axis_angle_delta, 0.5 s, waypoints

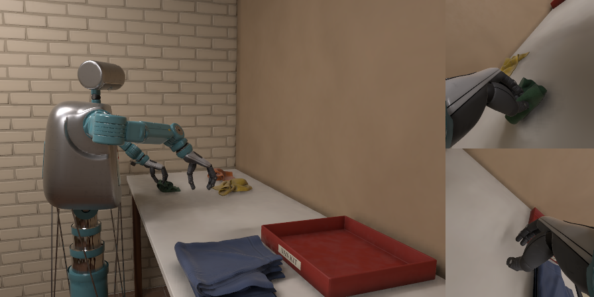R 399 -395 183, 0 0 -100, 98 -21 0, 42, tips 16 19 124, 21 75 125, 4 75 125. L 397 281 48, 21 -7 -98, -92 32 -22, 6, tips 16 -36 124, 21 -57 125, 5 -57 125. Base. Camera -40 -1695 520, 37 92 -14, 93 -37 1

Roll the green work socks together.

right position: 0.0 0.0 0.0; gripper: 4.2; thumb: 0.0 0.0 0.0; index: 0.0 0.0 -0.1; middle: 0.0 0.0 0.0
left position: -0.5 0.2 1.3; rotation: 0.33 0.94 0.00 17.1; gripper: 0.0; thumb: 0.0 -0.6 -0.2; index: 0.0 0.5 -0.1; middle: 0.0 0.3 -0.1
base: 0.0 0.0 0.0
